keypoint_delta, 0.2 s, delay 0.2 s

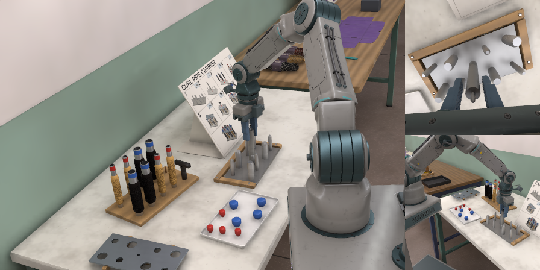R 80 790 1505, 0 100 -1, 66 1 75, 31. Base. Camera 906, -5 46 89, 99 10 0

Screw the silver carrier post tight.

R500500500532500487470500513
